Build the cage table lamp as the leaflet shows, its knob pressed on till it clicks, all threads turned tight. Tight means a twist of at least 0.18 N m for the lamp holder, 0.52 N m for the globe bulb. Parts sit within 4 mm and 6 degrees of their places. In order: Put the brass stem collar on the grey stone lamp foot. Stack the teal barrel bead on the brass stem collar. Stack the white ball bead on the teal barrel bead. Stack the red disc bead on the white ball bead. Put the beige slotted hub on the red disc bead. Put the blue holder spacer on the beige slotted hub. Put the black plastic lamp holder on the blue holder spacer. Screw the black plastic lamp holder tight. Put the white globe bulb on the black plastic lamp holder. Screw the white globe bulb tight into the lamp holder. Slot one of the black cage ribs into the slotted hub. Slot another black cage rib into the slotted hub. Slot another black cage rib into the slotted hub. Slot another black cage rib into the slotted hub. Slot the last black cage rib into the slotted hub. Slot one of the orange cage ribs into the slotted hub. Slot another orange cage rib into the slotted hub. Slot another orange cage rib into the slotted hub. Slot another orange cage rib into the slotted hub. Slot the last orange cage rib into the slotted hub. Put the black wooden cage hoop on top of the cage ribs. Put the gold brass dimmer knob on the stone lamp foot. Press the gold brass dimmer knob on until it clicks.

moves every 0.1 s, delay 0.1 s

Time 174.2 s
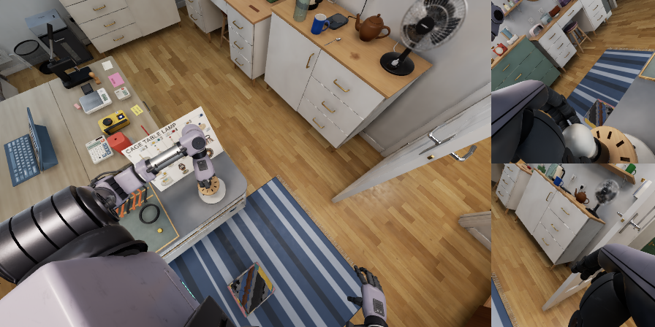C567 R611711214506597523538477590096t515488623i526606624m505606625r484606622l460602603e543638134 L457695315501600500477500597040t514482624i523427625m505427625r488458556l472461551e400635283 E544567

Lt500499500i500498500m500498500
L500500499500501501500t500502500i500496500m500496500
Lt500505500i500495500m500495500r500501503l500501503
Lt501505500m500495500r500501505l500501505
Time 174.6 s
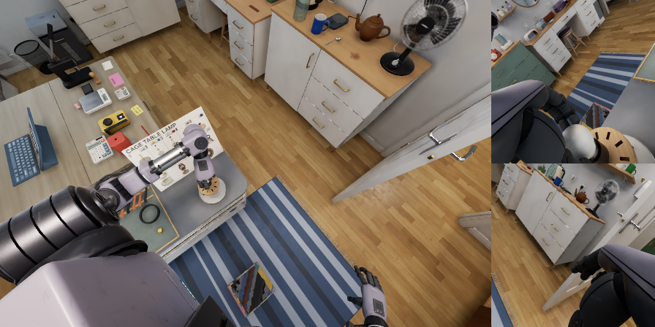C567 R611711214506597523538477590096t515488623i526606624m505606625r484606622l460602603e543638134 L457695315500600500480500598045t514484624i523423625m505424625r488458556l473461551e402637282 E544567

Lr500501505l500500506
L500500500500496500500t500501500r500501506l500501505
L500500500500485500500t500499500r500500505
L499501500500471500500r500500504
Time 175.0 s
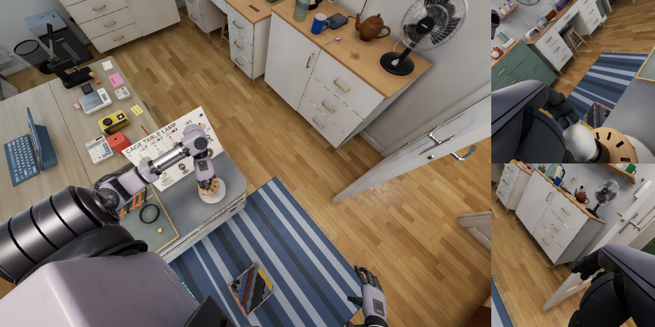C567 R611711214506597523538477590096t515488623i526606624m505606625r484606622l460602603e543638134 L458695315500600500475500597053t515488624i523421625m505420625r489460563l473462558e402636282 E544567

L499500501500457500500l500500501
L500500500500449500500r500500501
L500500500501446499500
L500500500501445499500
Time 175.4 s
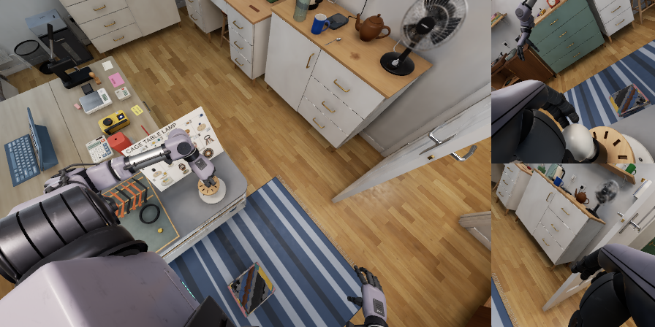C567 R611712214505597523538477590096t515488623i526606624m505606625r484606622l460602603e543638134 L457695315498600499422499563052t515487624i523421625m505420625r489460566l473463559e385623284 E544567

L500499500501445499500
L501499499501446498500
L502499498501447498500
L501500499501448499500
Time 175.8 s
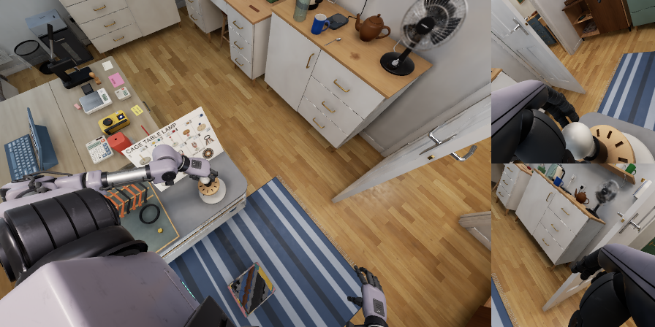C567 R611711214505597523538477590096t515488623i526606624m505606625r484606622l460602603e543638134 L457695315499600499401499487052t515487624i523421625m505420625r489460566l473463559e373612275 E544567

L501500500501447500500
L501500500502446500500
L501499500502444500500
L501500500501444501500
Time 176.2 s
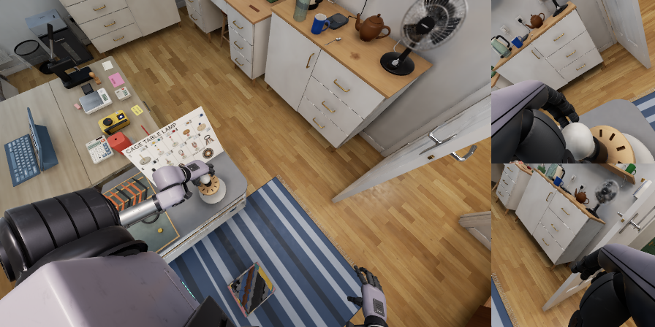C567 R611711214506597523538477590096t515488623i526606624m505606625r484606622l460602603e543638134 L458695315500600499439499421052t515487624i523421625m505420625r489460566l473463559e383627245 E544567

L500500501501443501500
L500500501501444501500
L500500500501443501500
L500500500500445502500
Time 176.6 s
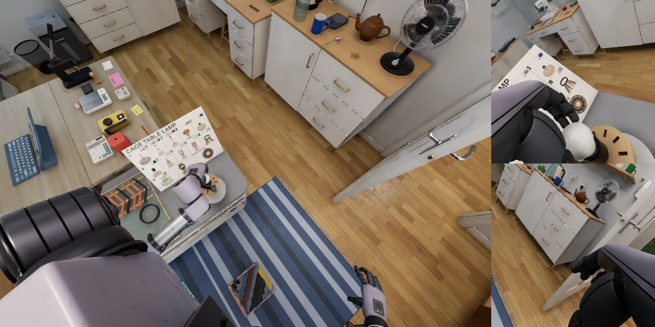C567 R611711214506597523538477590096t515488623i526606624m505606625r484606622l460602603e543638134 L457695316501600499518499402052t515487624i523421625m505420625r489460566l473463559e411641225 E544567

L500499500500445502500
L500499501500445501500t500499500i500501500m500501500
L500500500500453501500t500495500i500504500m500504500
L500499500500462502500t500492500i499508500m500508500
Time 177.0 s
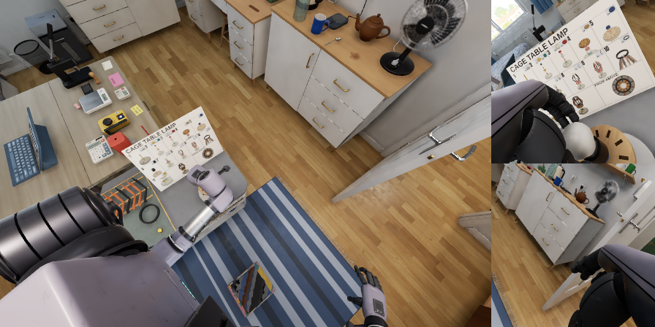C567 R611711214506597523538477590096t515488623i526606624m505606625r484606622l460602603e543638134 L457695315501600500583499444051t515486624i523421625m505420625r489460566l473463559e432648230 E544567

L500499500499478502500t500495500i500505500m500504500
L500500500499491501500t500496500i500504500m500504500
Lt500501500i500499500m500499500
L500500500t501494500i500502500m500502500
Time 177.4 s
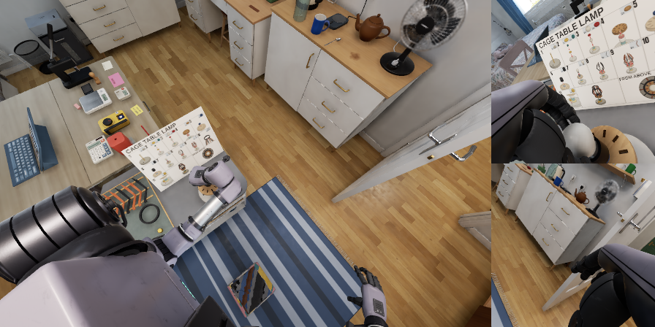C567 R611711214506597523538477590096t515488623i526606624m505606625r484606622l460602603e543638134 L457695315500600500595500469041t514482624i523426625m505426625r489460566l473463559e438651238 E544567

L500500500500502500500t501488498i500505499m500505499r500500497l500500498
L500500500500513500500t502484497i499508499m500507498
L500500500500526500500r500500497l500500497
L500501500500540500500t501484497i499509499m500508498r500500497
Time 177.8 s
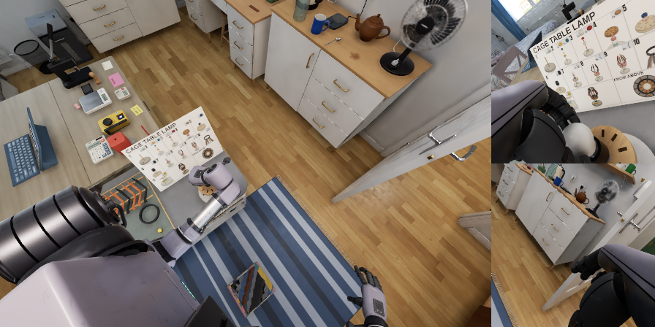C567 R611711214506597523538477590096t515488623i526606624m505606625r484606622l460602603e543638134 L457695315500600499590500456038t515480624i523427625m505427625r489460563l473463557e438650237 E544567

L500501501500549499500l500500498
L500500500500555499500r500500497l500500498
L500501500501556499500r500499497l500500498
L500501500501555499500
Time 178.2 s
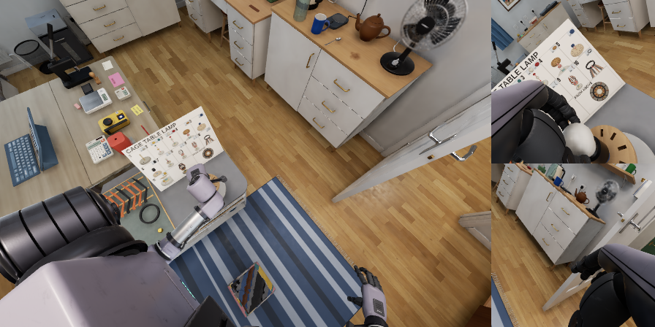C567 R611712214505597523538477590096t515488623i526606624m505606625r484606622l460602603e543638134 L457695316499600499539499408037t515480624i523427625m505428625r489460560l473463555e425645226 E544567

L500501500500556499500r500499497l500499498
L500501500500555499500
L500501499500555499500
L500501499499556499500m500506499r500499499l500499499
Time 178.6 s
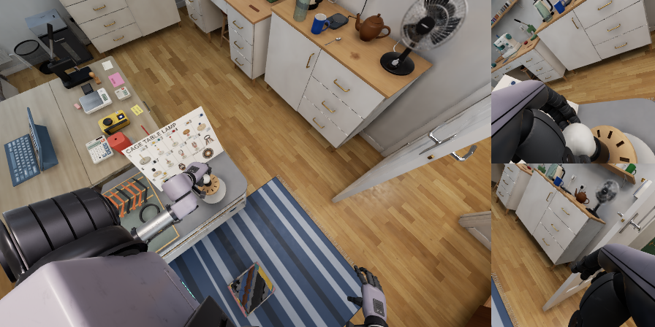C567 R611712214505597523538477590096t515488623i526606624m505606625r484606622l460602603e543638134 L458695316499600500459500409037t515480624i523427625m505428625r488458557l473462553e398636231 E544567

L500501499499556499500
L500501499499554499500
L500501499498553500500m500507498r500499500l500499499
L500501499498552500500
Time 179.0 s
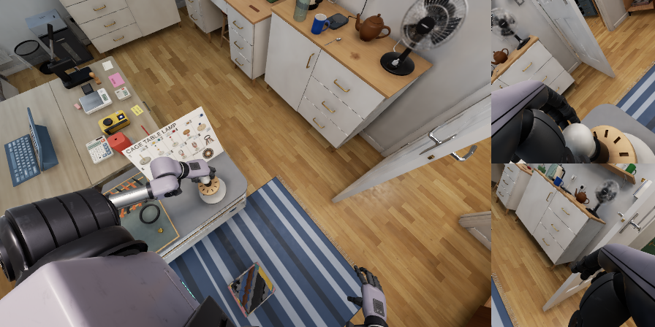C567 R611712214505597523538477590096t515488623i526606624m505606625r484606622l460602603e543638134 L458695315499600501405500468037t514480624i523427625m505428625r488458556l473461552e376620259 E544567

L499502499498552500500
L499501499498555500500
L499501499498555500500
L499501499498556500500
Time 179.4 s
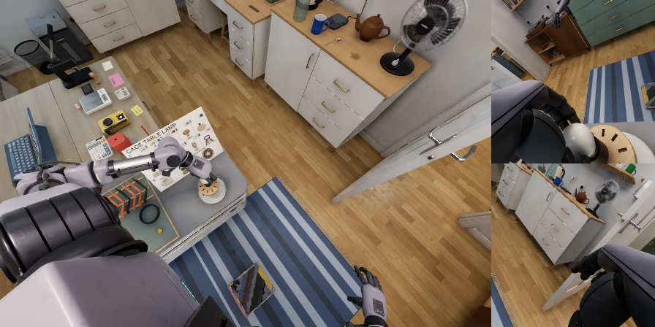C567 R611712214506597523538477590096t515488623i526606624m505606625r484606622l460602603e543638134 L457695315499600501410499544037t515480624i523427625m505428625r488457556l472460551e376613283 E544567

L499501499498556500500t501486497i499507498m500506498
L500501499499549501500t501493499i500503499m500503499
L500500499499540501500t501500500i500499500m500499500
L500500499499526502500t500501500
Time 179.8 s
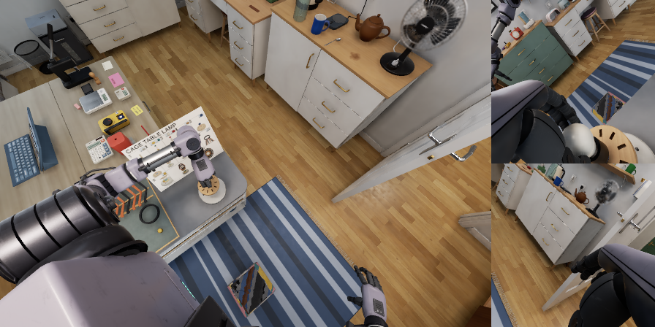C567 R611711214506597523538477590096t515488623i526606624m505606625r484606622l460602603e543638134 L458695315501600501465500593038t515481624i523427625m505428625r488457556l472460551e394631283 E544567

Li500499500
L499500499499502501500t499500500i500499500m500499500
Lt499501500i500498500m500497500
L500500500t500504500i501494500m500494500r500501501l500501501
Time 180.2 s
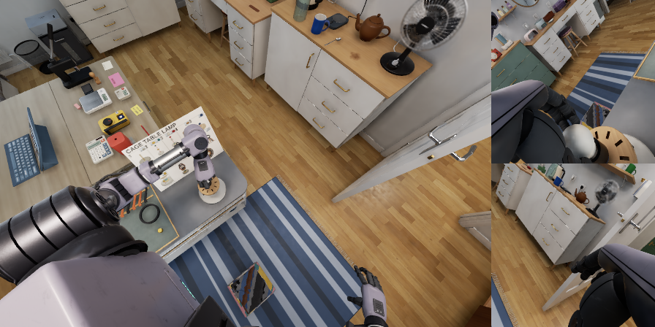C567 R611711214506597523538477590096t515488623i526606624m505606625r484606622l460602603e543638134 L457695315500600500480500598042t515483625i523426625m505427625r488457556l472460551e402637282 E544567

Lt500505499m500494500r500501505l500501504
Lt500504500r500501505l501502505
L500500500500499500500t500501500i500498500r500501505l500502505
L500500500500489500500r500501505l500501504
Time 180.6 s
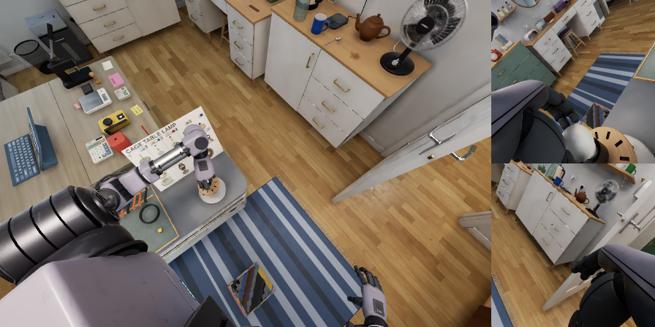C567 R611711214506597523538477590096t515488623i526606624m505606625r484606622l460602603e543638134 L457695315500600499480501598052t515488624i523420625m505421625r488458560l473462555e403637282 E544567

L500500500500475500500m500499500r500501504l500500503
L499500500500461501500r500501503
L499500500501450500500r500501502l500500501
L500500500501445499500
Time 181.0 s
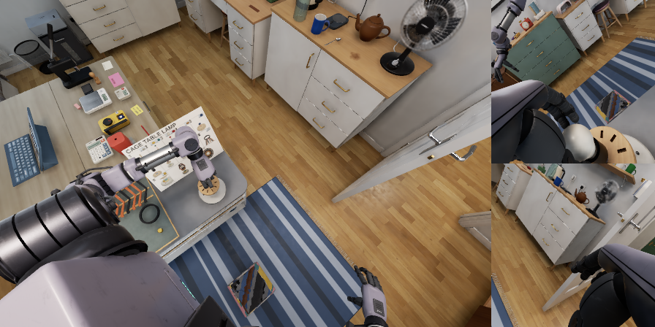C567 R611711214506597523538477590096t515488623i526606624m505606625r484606622l460602603e543638134 L458695315499600500441499580053t515487624i524420625m505420625r489459565l473462559e393629284 E544567

L500500500500445499500
L500500500500445499500
L501500499501446499500
L501499499501448498500
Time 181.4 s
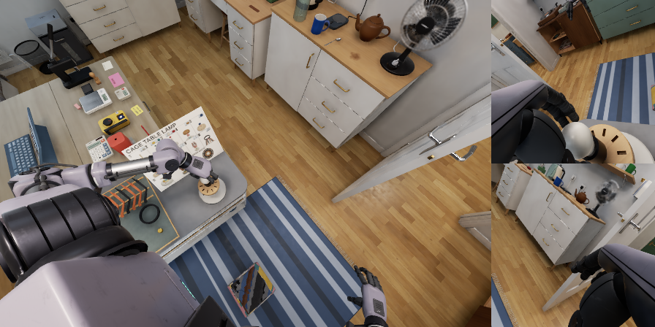C567 R611711214505597523538476590096t515488623i526606624m505606625r484606622l460602603e543638134 L457696316498600499401498512053t515487624i524420625m505420625r489460566l473463559e375612281 E544567

L502499499501448498500
L501500500501446499500
L501500500501445500500
L500500500502444501500
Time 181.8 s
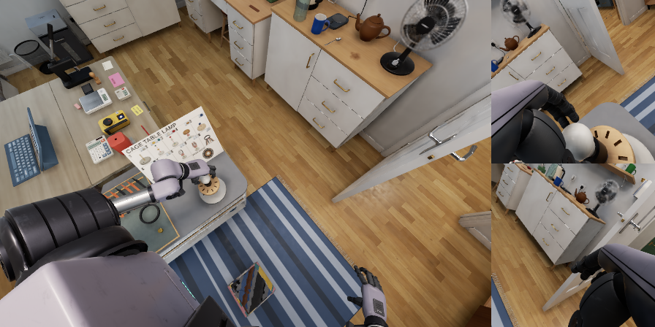C567 R611711214506597523538477590096t515488623i526606624m505606625r484606622l460602603e543638134 L458696315500600498421499439053t515487624i524420625m505420625r489460566l473463559e377622255 E544567

L500500500502444501500
L500500500501443501500
L500500501501444501500
L501500501501444501500
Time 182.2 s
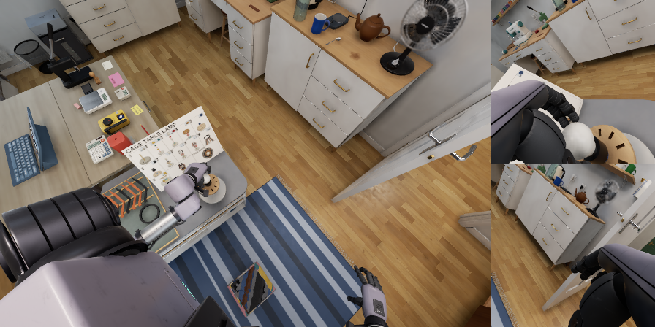C567 R611711214506597523538477590096t515488623i526606624m505606625r484606622l460602603e543638134 L457695316500600499491499400053t515487624i524420625m505420625r489460566l473463559e402637229 E544567

L501500500500445501500
L500500500500445501500
L499500500500443501500
L500499500500449502500t500496500i500504500m500503500
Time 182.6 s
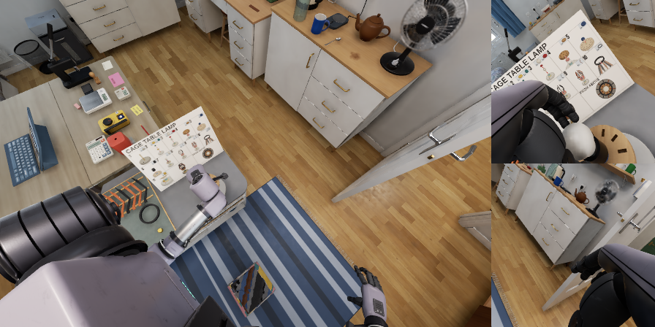C567 R611711214506597523538477590096t515488623i526606624m505606625r484606622l460602603e543638134 L457696316501600500567499426053t515487624i524420625m505420625r489460566l473463559e427646227 E544567

L501499500500460502500t500492500i499507500m500507500
L500499500500473501500t500490500i499510500m500510500
L500500500499487501500t500496500i500505500m500504500
Lt501502500i500499500
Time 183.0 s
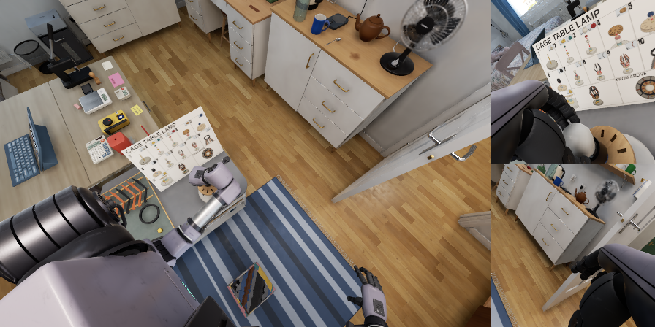C567 R611711214506597523538476590096t515488623i526606624m505606625r484606622l460602603e543638134 L457695316500600501595500467040t514481625i523427625m505427625r489460566l473463559e438650237 E544567

Lt501494499i500502500m500501500r500500499
Lt502487498i500505499m500505499r500500497l500500498
Lt501483497i499508499m500507498
L499500500500503500500r500500497l500500497
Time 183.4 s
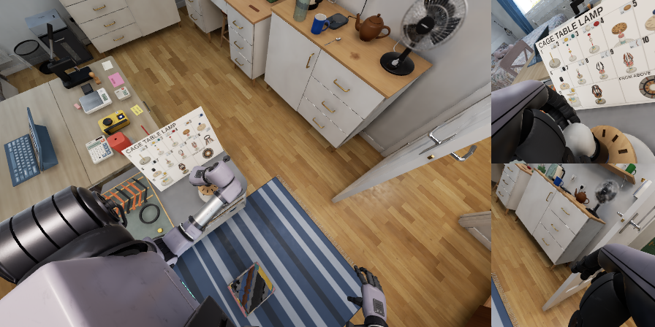C567 R611711214506597523538477590096t515488623i526606624m505606625r484606622l460602603e543638134 L457695316499600500595500469038t515480624i523427625m505427625r489460564l473463558e439651239 E544567

L499500500500515500500t501484497i499509498m500508498r500500497
L499501500500529500500l500500498
L499501500500542499500r500500497l500500498
L500501500500551499500r500499497l500500498
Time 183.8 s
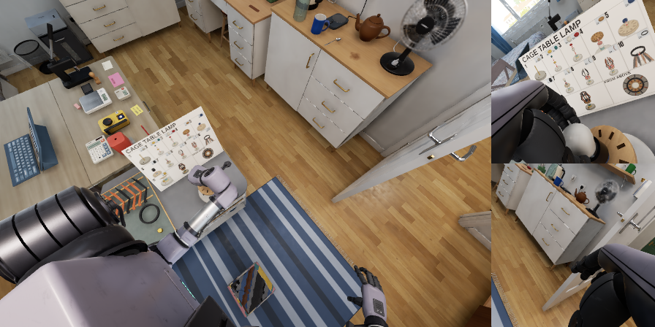C567 R611711214506597523538477590096t515488623i526606624m505606625r484606622l460602603e543638134 L457695316500600499582500442037t515480624i523428625m505428625r489460561l473463555e436649234 E544567

L500501500501555500500
L500501499501556500500r500499497l500499498
L500501499500555499500
L500501500500557499500
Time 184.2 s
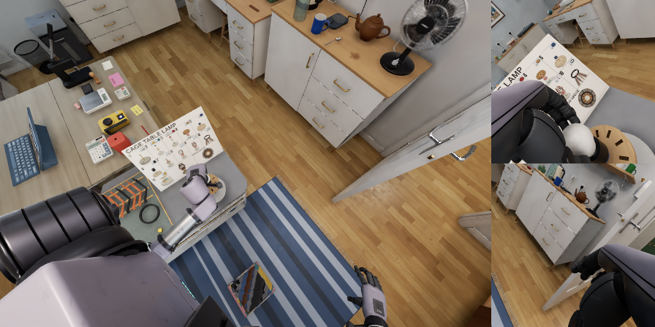C567 R611711214506597523538477590096t515488623i526606624m505606625r484606622l460602603e543638134 L458696316499600499515500401037t515480624i523428625m505428625r488459557l473462553e418643224 E544567

L500501499500556499500r500499499l500499499
L500500499500556499500
L500501499500556499500
L500501499499556499500r500499500l500499499
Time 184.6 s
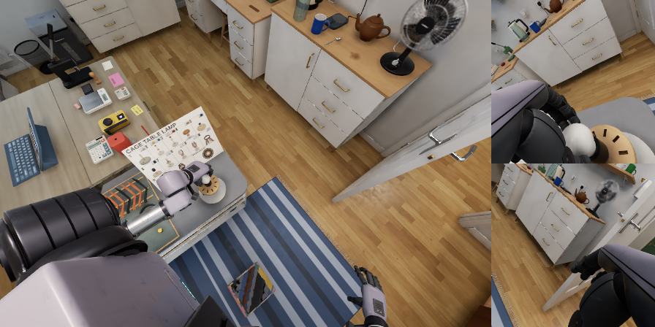C567 R611712214505597523538477590096t515488623i526606624m505606625r484606622l460602603e543638134 L458696316499600500438499422037t515480624i523428625m505428625r488458556l472461552e390632237 E544567

L500501499499554499500
L500501499499554499500
L499501499498553500500
L499501500498553500500
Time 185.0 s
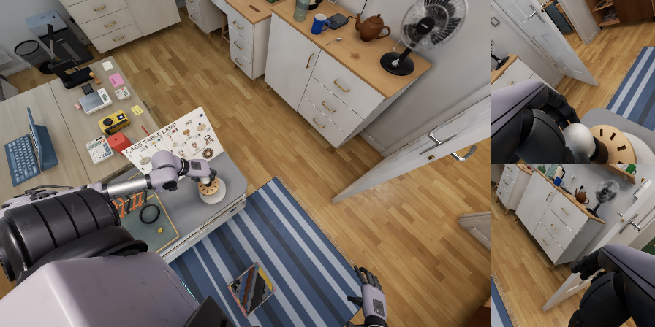C567 R611712214506597523538477590096t515488623i526606624m505606625r484606622l460602603e543638134 L458696315499600501400499490037t514480624i523428625m505428625r488457556l472460551e374616267 E544567

L499501499498554500500
L499501499499556500500
L499501499499557500500
L499501499498555500500t501487497i500507499m500506498
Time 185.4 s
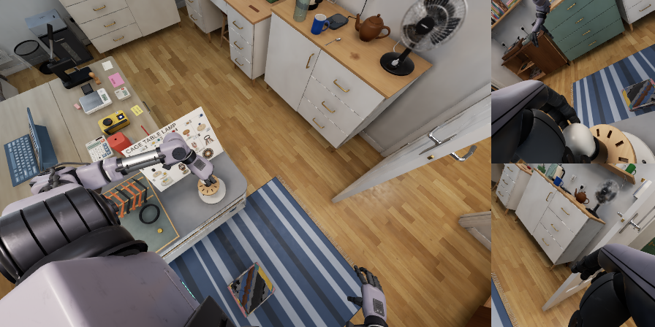C567 R611711214506597523538477590096t515488623i526606624m505606625r484606622l460602603e543638134 L457696315500600502424499564037t514480624i523427625m505428625r488457556l472460551e381618284 E544567

L500501499498548501500t500495500i500502500m500502500
L500500499499537501500t501500500i500499500m500499500
L500500499499523501500
Lt500500499i500499500m500499500
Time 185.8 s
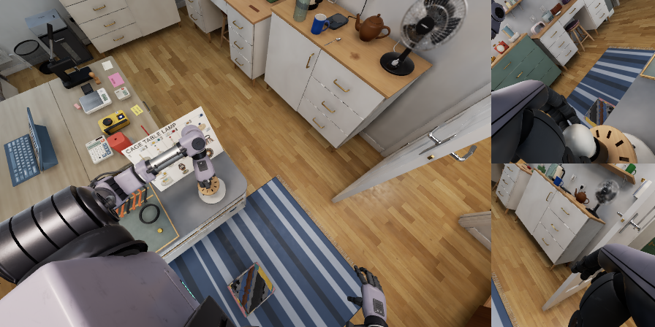C567 R611711214506597523538477590096t515488623i526606624m505606625r484606622l460602603e543638134 L457696315501600500476500597040t515482625i523427625m505427625r488457556l472460551e400635282 E544567

Lt499500500i500498500m500498500
Lt499502500i500497500m500497500
Lt499505500i501494500m500493500r500501502l500501502
L500500500500498500500t500505500r500502506l500501504
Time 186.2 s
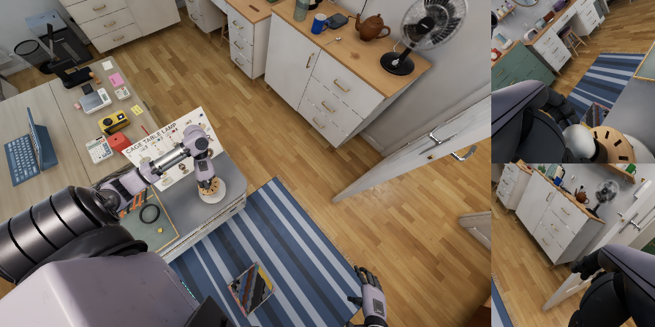C567 R611711214506597523538477590096t515488623i526606624m505606625r484606622l460602603e543638134 L457696315500600500480500598044t515484625i523424625m505425625r488457556l472460551e403637282 E544567

L500500500500487500500t500503500r500503507l500501504
L500500500500473500500r500502506l500501505
L499500500501458500500t500499500r500501504l500501504
L499500500501449500500r500500503l500501504
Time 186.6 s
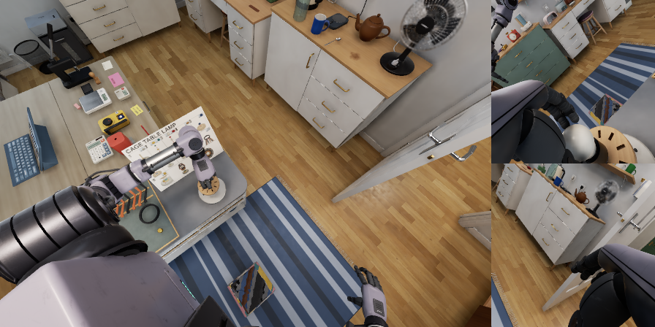C567 R611711214506597523538477590096t515488623i526606624m505606625r484606622l460602603e543638134 L458696315499600500453500588053t515488624i523420625m505420625r489460564l473462557e397633283 E544567

L500500500500446499500
L500500501500445499500
L500500500501446499500
L501499499501447498500
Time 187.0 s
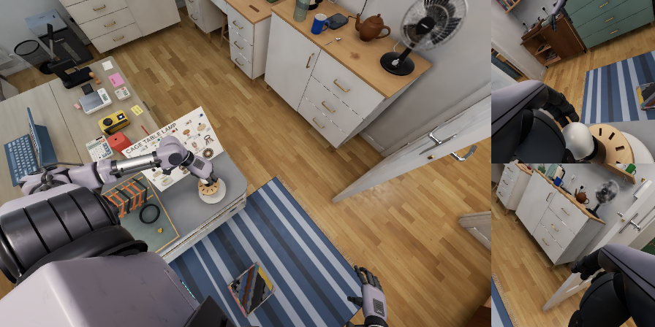C567 R611711214505597523538476590096t515488623i526606624m505606625r484606622l460602603e543638134 L457696316498600500404498528052t515487624i523420625m505420625r489460566l473462560e378615282 E544567

L502499499501448498500
L502500499501448499500
L501500499501446499500
L501500500502445500500
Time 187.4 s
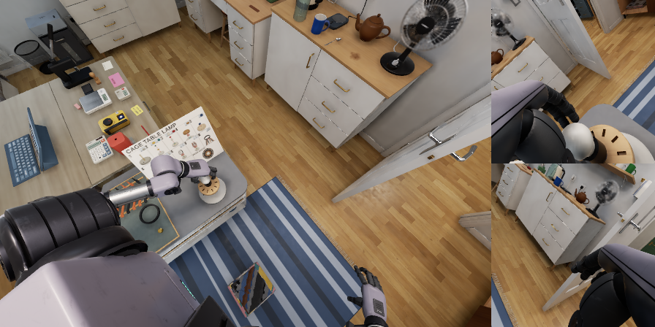C567 R611711214506597523538477590096t515488623i526606624m505606625r484606622l460602603e543638134 L458696315500600498412499452052t515487624i523420625m505420625r489460566l473462560e375619261 E544567

L500500501502445501500
L501500501501443501500
L500500500501444500500
L500499500501444501500
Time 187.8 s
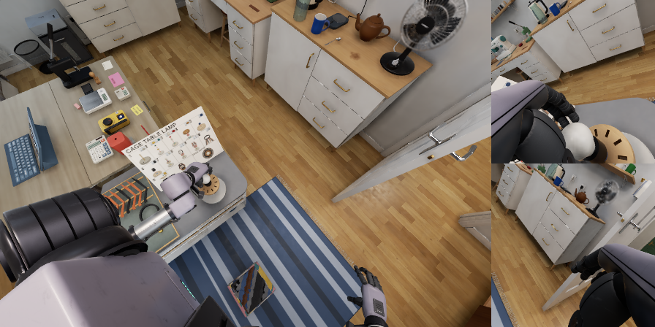C567 R611711214506597523538477590096t515488623i526606624m505606625r484606622l460602603e543638134 L458696316501600499475499403052t515487624i523420625m505420625r489460566l473462560e396635232 E544567

L500500500501444501500
L501500501501444501500
L500500501500445502500
L500499501500445501500t500499500i500501500m500501500
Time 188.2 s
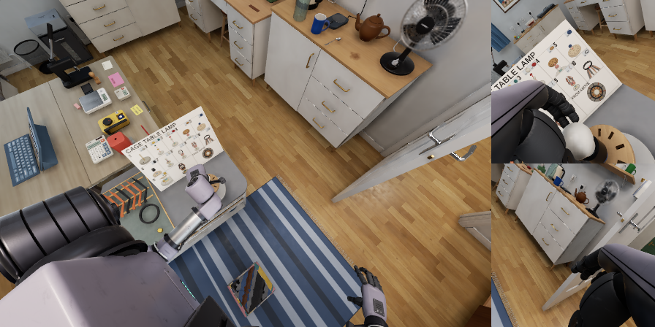C567 R611711214506597523538477590096t515488623i526606624m505606625r484606622l460602603e543638134 L457696316501600500553499415052t515487624i523420625m505420625r489460566l473462560e423645225 E544567

L500499500500451501500t500495500i500504500m500504500
L500500500500462502500t500492500i499508500m500508500
L499500500499476502500t500489500i499510500m500510500
L500499500499491501500t500493500i499510500m500511500
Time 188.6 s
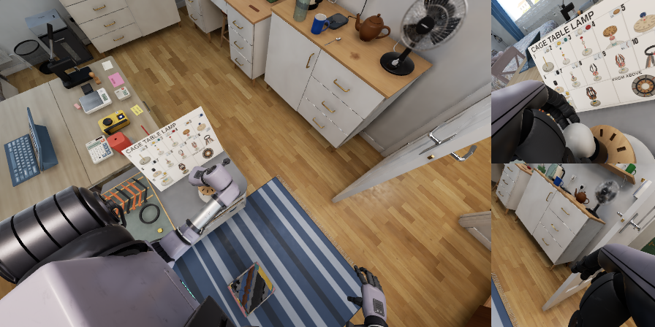C567 R611711214506597523538477590096t515488623i526606624m505606625r484606622l460602603e543638134 L457696316500600501594500465042t514482625i523426625m505425625r489460566l473462560e437650236 E544567

Lt502488498i500504499m500503499r500500499l500500499
Lt504471491i499511497m500510496r500500497l500500497
Lt506456482i499519494m500517492
Lr500500497
